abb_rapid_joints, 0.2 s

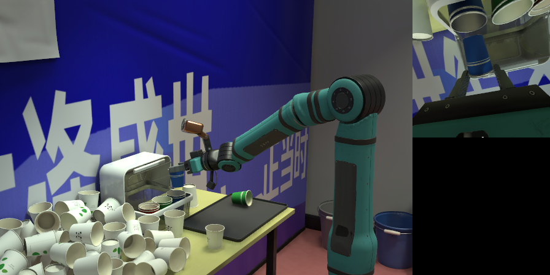R joints 25 -4 127 125 25 -134, 715 -225 908, 95 -7 -29, 8 100 0, 55. Camera -174 1451 1462, 41 -88 -23, -91 -42 0
MoveAbsJ [25.3,-4.2,127.2,125.5,24.7,-134.2], vmax, fine, tool0;
g_MoveTo 54.9;

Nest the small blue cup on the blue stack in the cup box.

MoveAbsJ [25.4,-2.2,129.5,139.6,32.7,-148.5], vmax, fine, tool0;
g_MoveTo 54.5;
